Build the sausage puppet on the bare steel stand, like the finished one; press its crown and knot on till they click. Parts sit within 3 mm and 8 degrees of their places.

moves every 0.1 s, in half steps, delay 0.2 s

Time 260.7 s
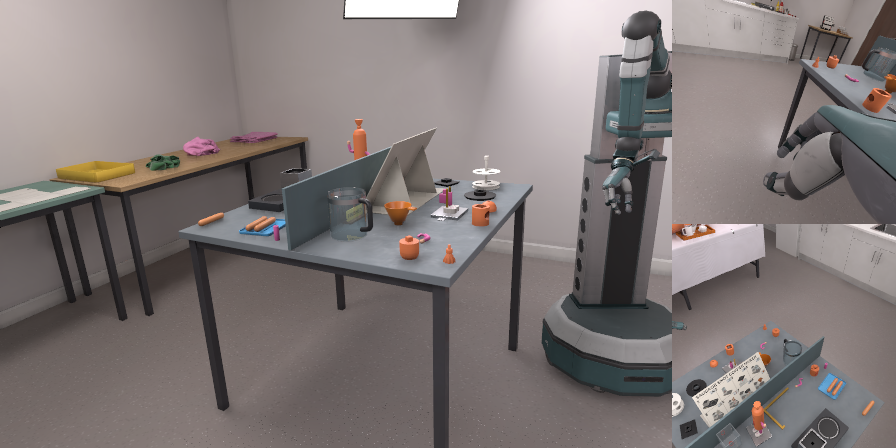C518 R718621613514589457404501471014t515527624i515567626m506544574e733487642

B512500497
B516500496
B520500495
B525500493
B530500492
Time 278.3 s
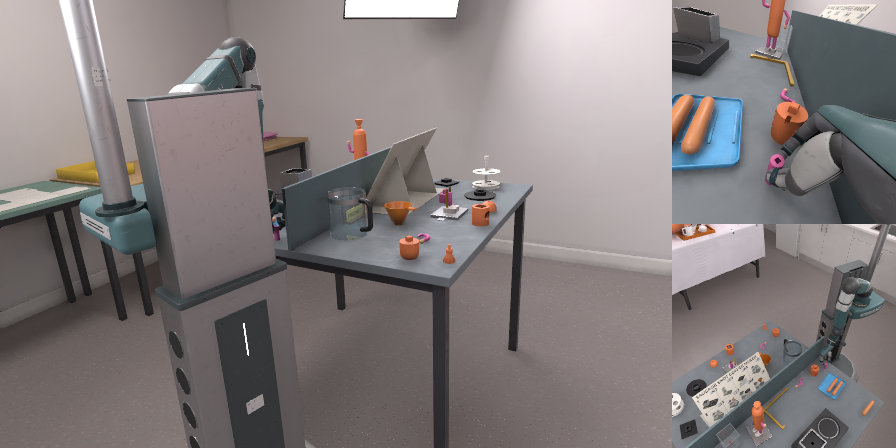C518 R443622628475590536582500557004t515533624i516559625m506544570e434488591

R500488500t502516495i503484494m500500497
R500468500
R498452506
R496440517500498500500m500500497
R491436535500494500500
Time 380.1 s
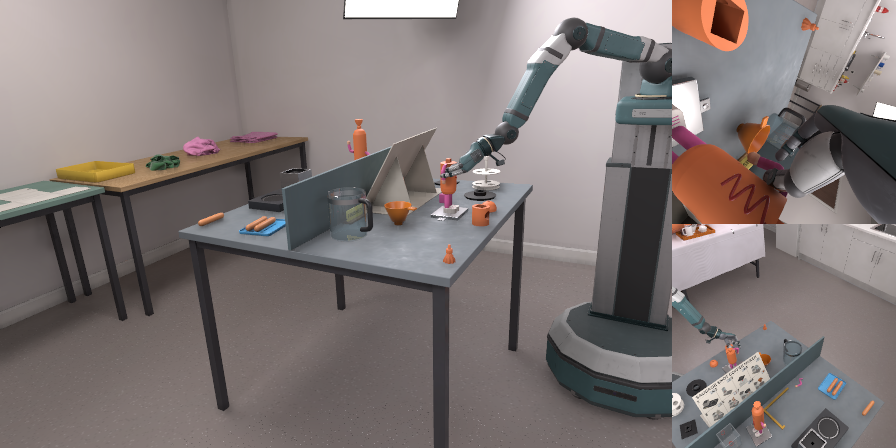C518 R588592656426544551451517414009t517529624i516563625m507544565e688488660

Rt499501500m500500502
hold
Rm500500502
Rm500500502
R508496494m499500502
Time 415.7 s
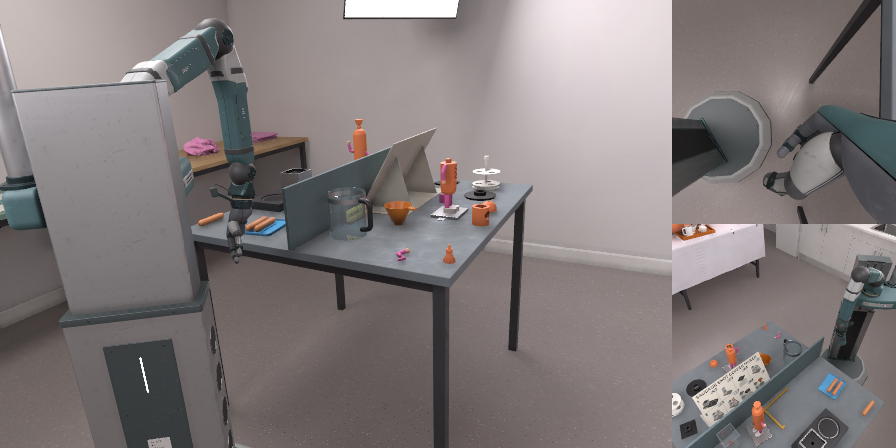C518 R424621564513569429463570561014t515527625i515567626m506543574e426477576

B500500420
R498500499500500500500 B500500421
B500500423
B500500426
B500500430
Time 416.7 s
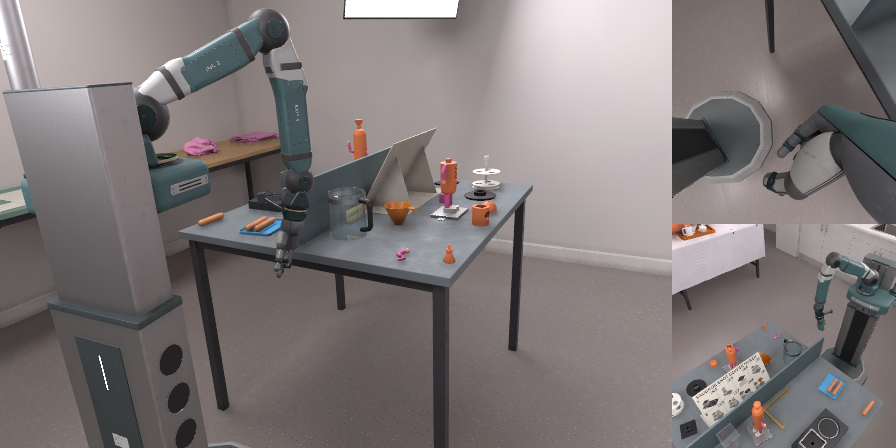C518 R456621534472569433501570571014t515527625i515567626m506543574e464477543

B500500471
B500500479
R500500503 B500500488
B501500495
R499500502 B508500491
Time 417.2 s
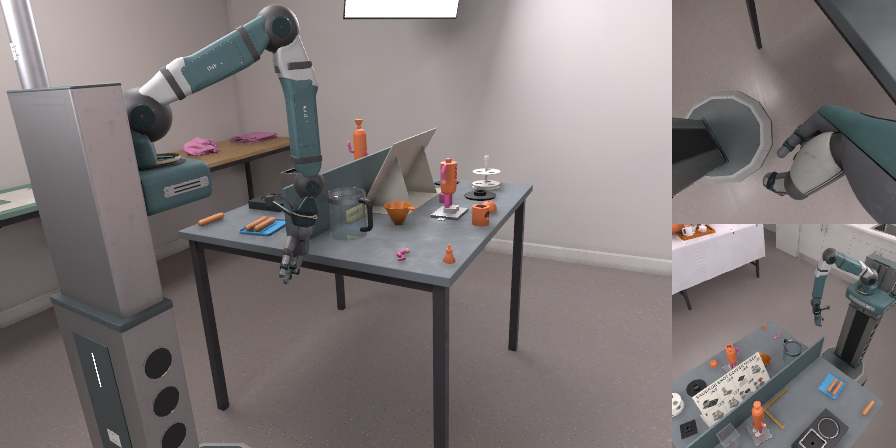C518 R460621525464569437511570571014t515527625i515567626m506543574e469477533

B518499479
B529499466
B539498457
B548498447
B554497438
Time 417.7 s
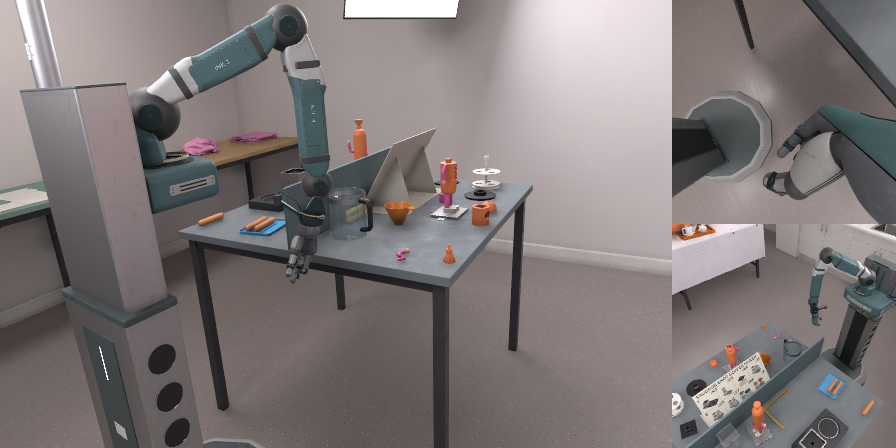C518 R466621526460569440516570570014t515527625i515567626m506543574e476478533

R503500500 B559496431
B563495427
B565495427
B564495427
B562496429
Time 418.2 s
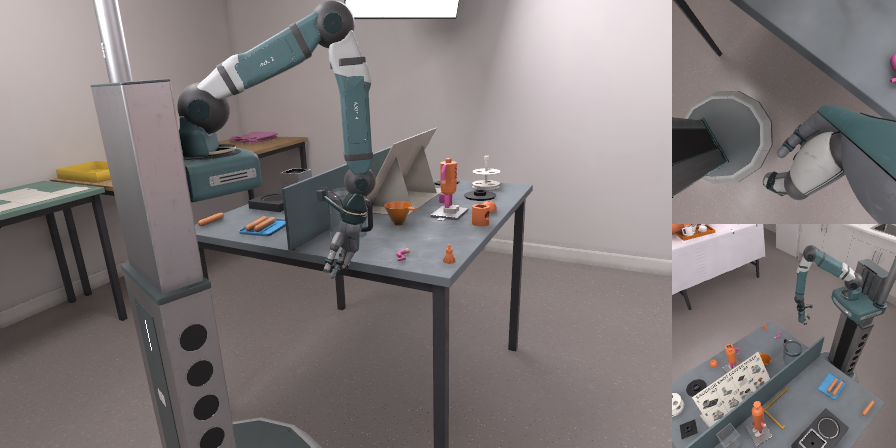C518 R492621529446569452532570564014t515527625i515567626m506543574e503477533

B559496434
R498500499 B554496439
B547497446
B538498458
B528498469
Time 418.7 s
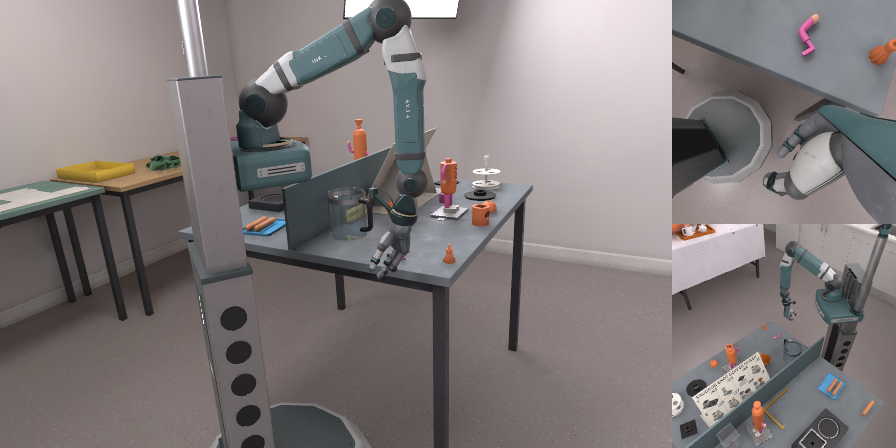C518 R520621524435569468548570553014t515527625i515567626m506543574e532477526

B518499480
R499500502 B508499492
hold
hold
hold
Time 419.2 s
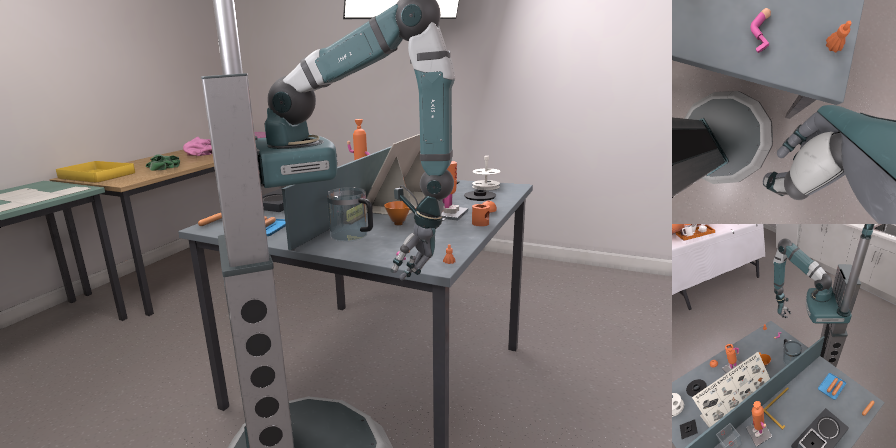C518 R531621521432569475553570547014t515527625i515567626m506543574e543478521

hold
hold
hold
hold
hold
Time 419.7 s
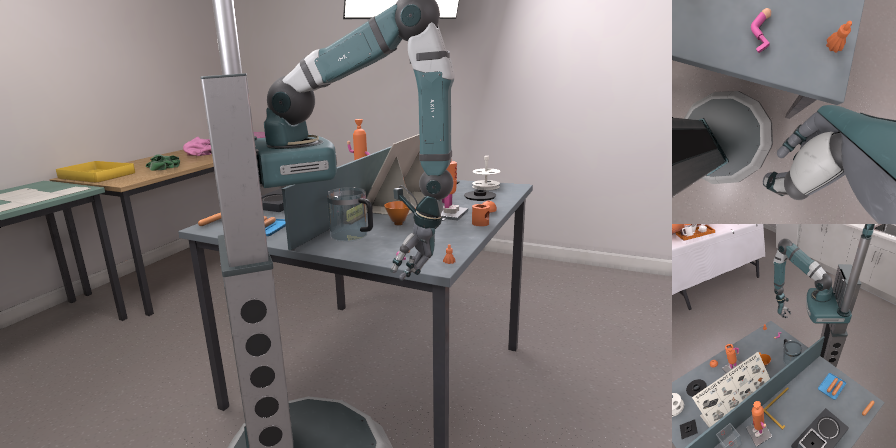C518 R531621521432569475553570547014t515527625i515567626m506543574e543478521

R501500514503488505500
R503500530508474509500
R506502545509460514500
R508502555513450519500
R505500558514446520500
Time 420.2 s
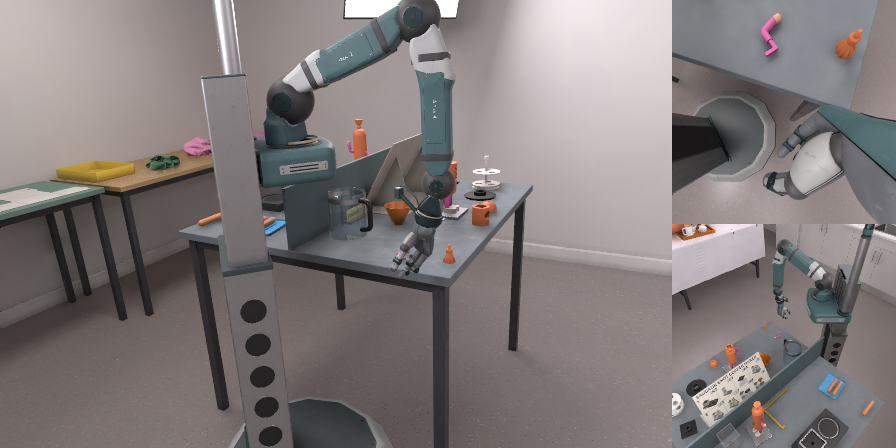C518 R531621524432567470546571554014t515527625i515567626m506543574e545479524

R505500558514446523500
R505502558514446523500
R505502558514448523500
R504500556513448525500
R504500556515448526500
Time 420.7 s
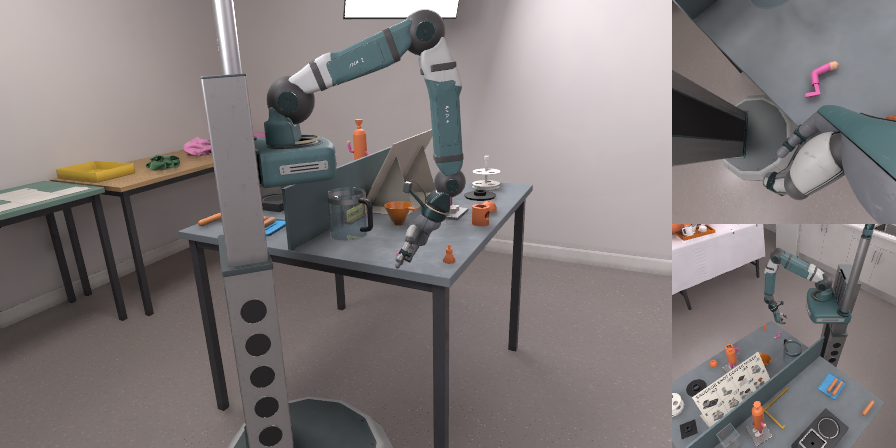C518 R533621539441560445498566575014t515527625i515567626m506543574e551485545

R505502558513450527500
R506500561512450529500
R506500563513450530500
R506500563514452533500
R506502563512454535500
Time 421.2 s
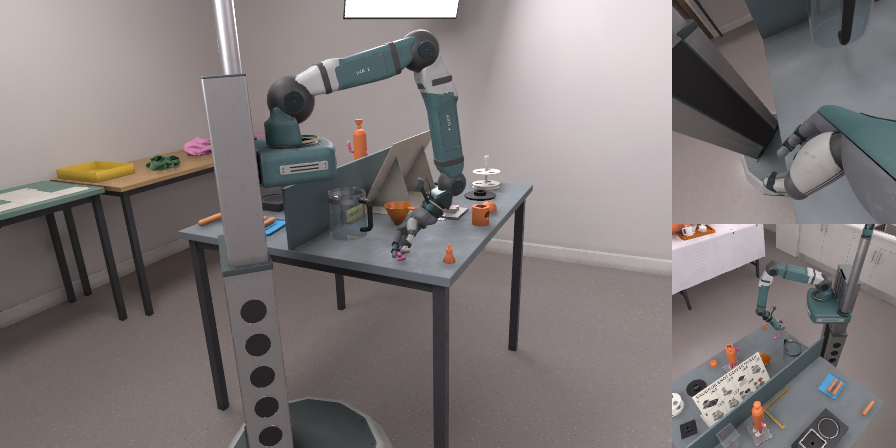C518 R535621556459555427446550568014t515527625i515567626m506543574e552495568

R506502566512454535500
R507500568512456537500
R507500568510460538500
R506500553506470532500
R504500535504480522500
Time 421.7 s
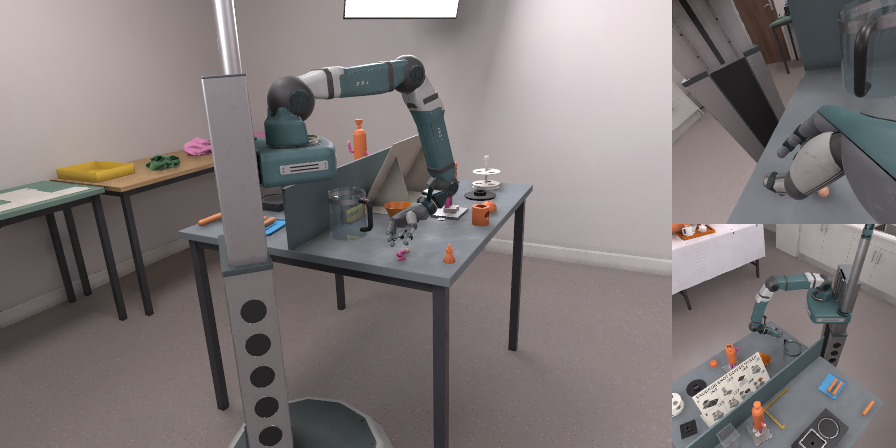C518 R537621574476554419410518539014t515527625i515567626m506543574e546509589

R501500517504490511500
hold
hold
hold
R499514492500502500500
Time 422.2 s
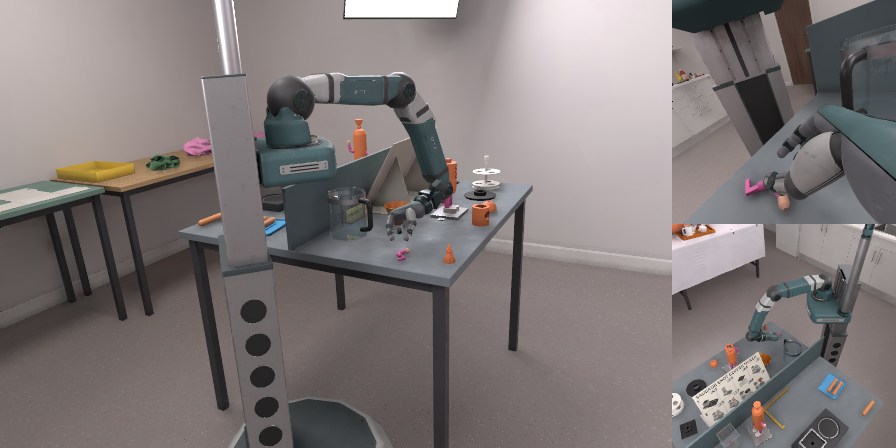C518 R538621583480553418403500523014t515527625i515567626m506543574e542518596

R498528485500504500500
R498530485500504500500
R498526487500504500500
R498522487500504500500
R496520489
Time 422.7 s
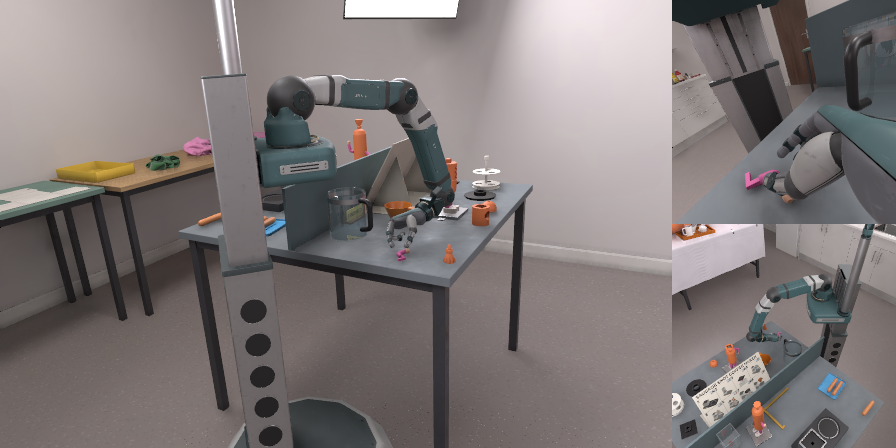C518 R538626580478553418403500526014t515527625i515567626m506543574e543522595

R497518492500502500500
R498514493
R500508494500502500500
hold
Rt498499500
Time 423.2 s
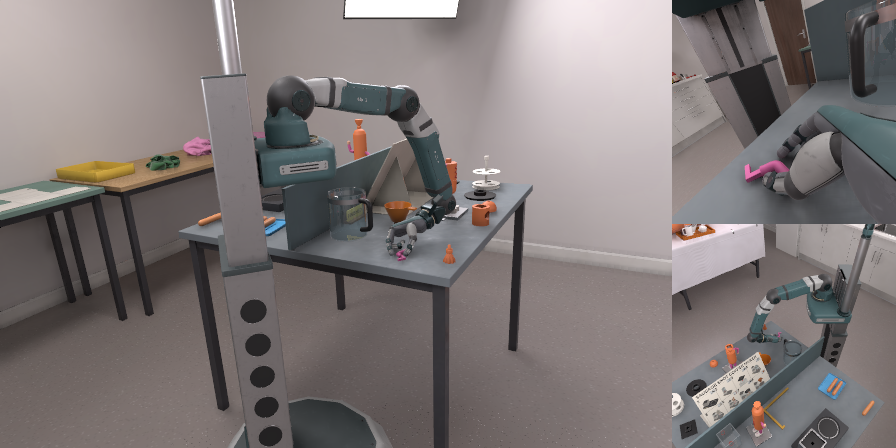C518 R537631578476553419404500528013t516527624i516567626m506543574e544527593

hold
Rt498505500i499495500
hold
Rt499505500i500494500
Rt499505500i500492500
Rt499505500i501492500
Rt499505500i501491499
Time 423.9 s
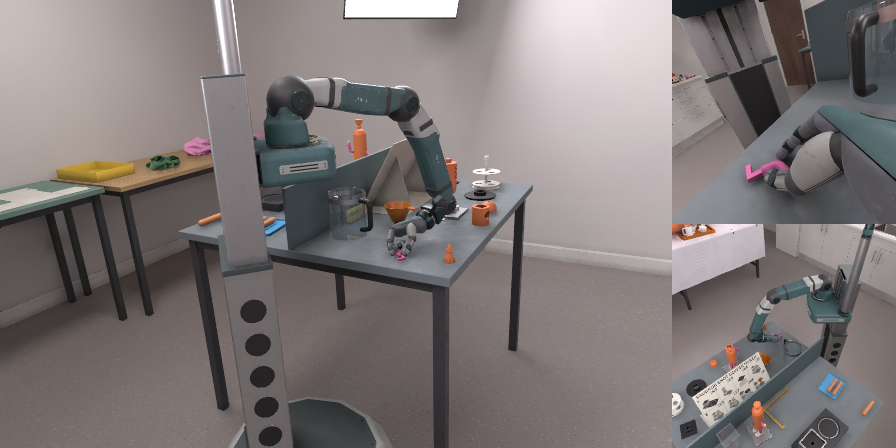C518 R537630577475553419404499529008t516531625i515564626m506543574e544527592

Rt499503499i501493498
Rt499509497i501488496m500500498
Rt500515494i502483493m500500497
Rt500517494i503482493m500500497
Rt500518494m500500497
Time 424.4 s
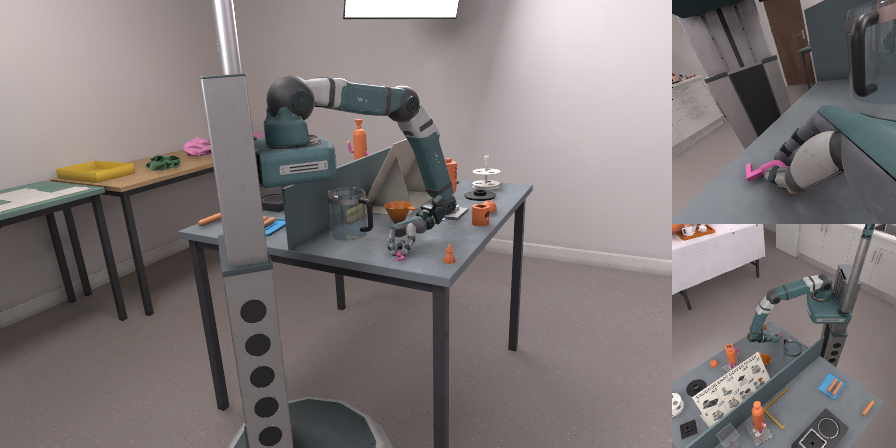C518 R537631577475553419404499529003t517533625i516559626m506543574e544527592

Rt500517495m500500497
Rm500500497
hold
Rm500500497
R500498500
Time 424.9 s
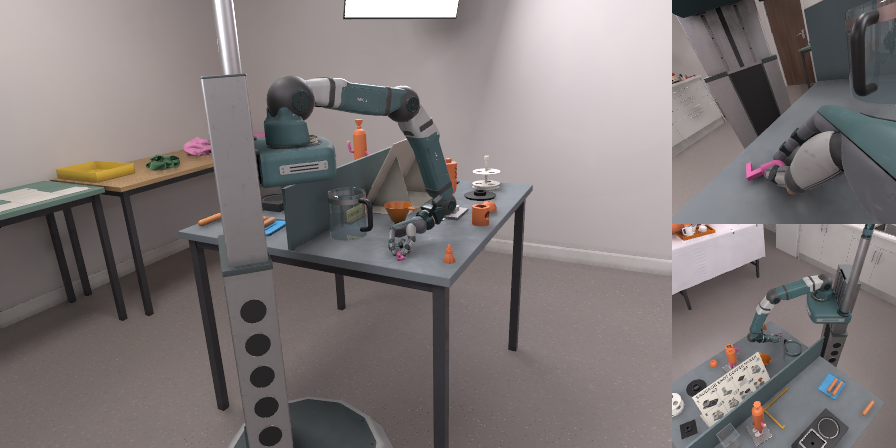C518 R537631577476553419404500529002t517534625i517558626m506543568e544527592

R500478500m500500497
R500458500500500497500t500514495i501485495m500500497
R507448504503504484500t501510497i500490497
R516448506506508468500t501509497i500491497m500501498
R525460508510512455500
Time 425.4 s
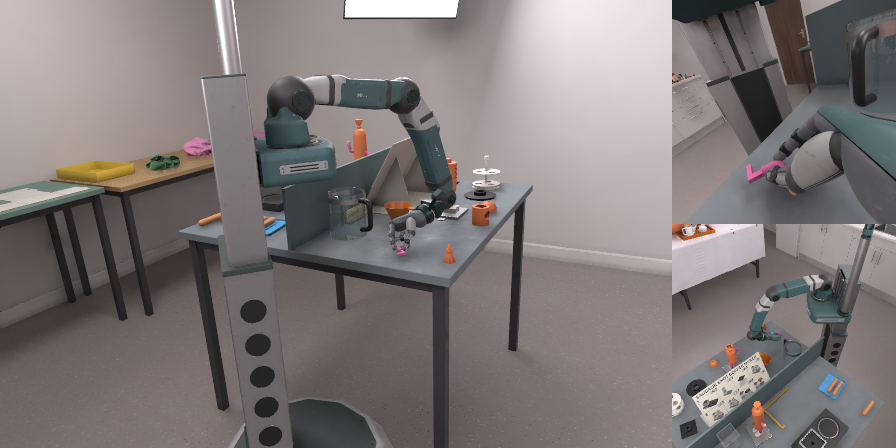C518 R537625578477554419404502529002t515534625i516558626m507544564e544521593

R529474512512516447500t502509497m500501500
R531480514513518445500t502510497
R532480512516520445500t502512497i502489497
R532480512516522445500t501514496i502488496
R530482511518522449500t501515495i502486495
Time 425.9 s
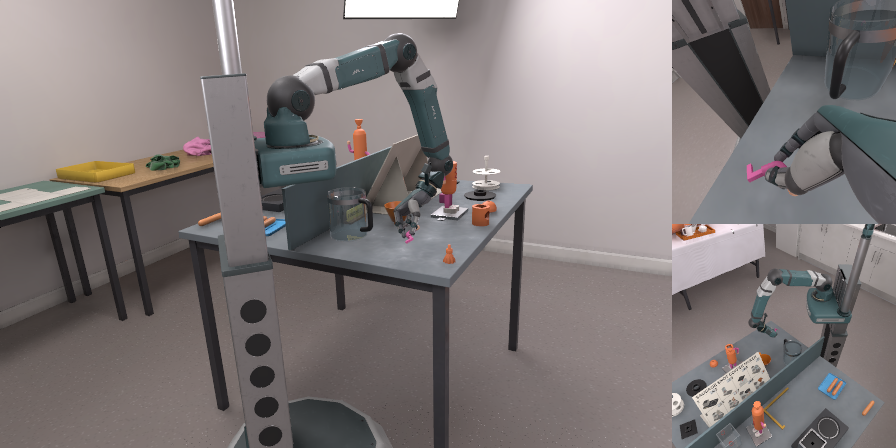C518 R545617581495569428419540544004t516533625i516558626m507545563e542493590

R525486508516518461500t502516495i503484494
R516490506511512472500t502518494i503483493m500500499
R509494502508506485500t501513496i502487496
Rt501508498i501492498
R500500500500500500500t501509498
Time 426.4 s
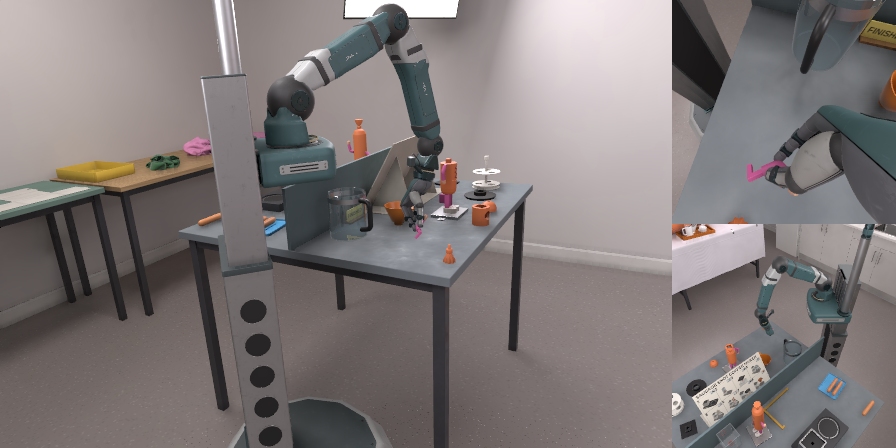C518 R552613584511577437447558562003t516534625i516558626m507545563e537475585

Ri501491497m500500501
B500500500
B499500495
B496500486
B493500475
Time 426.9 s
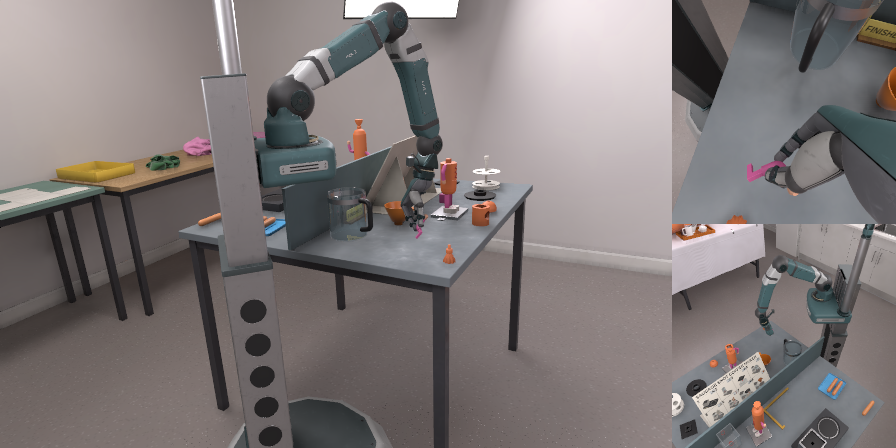C518 R552613584511577437447558562003t516533625i516558626m507545563e536474585

R500500497 B490500463
B487501453
B484501444
B481501436
R500500497 B479502428
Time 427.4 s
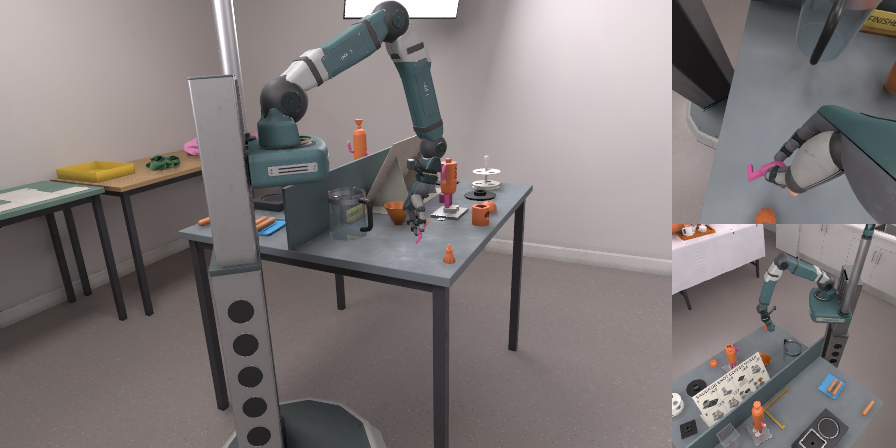C518 R551613573504577436454558567003t516533625i516558626m507545563e535475576

R500500497500502500500 B477502420
B476502416
B475503413
B474503410
B474503411
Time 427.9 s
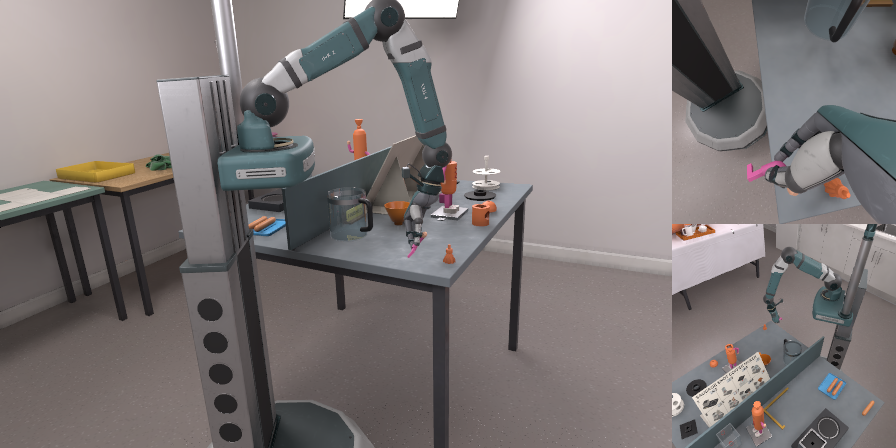C518 R544613546488577437473558577003t516533625i516558626m507545563e530475555

B474503412
B475504414
B475504418
B477503425
B478503432
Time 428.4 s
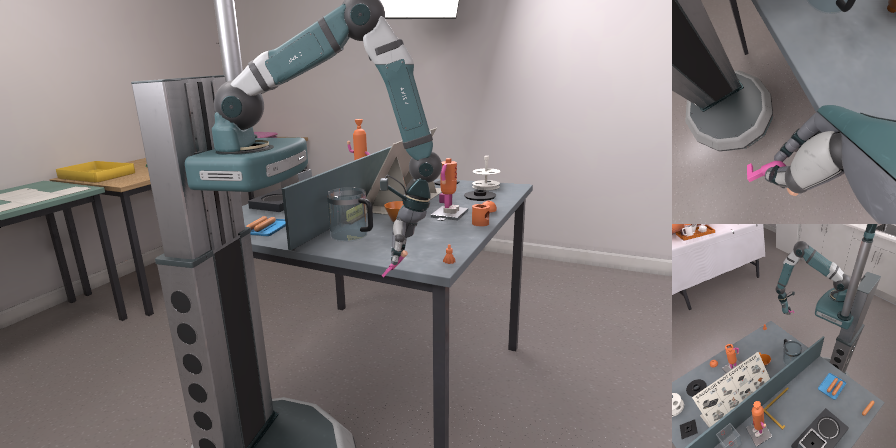C518 R526613517469577444499558581003t516533625i516558626m507545563e516475530

B480503439
R502500501 B483503447
B486502457
B488502466
B491502474
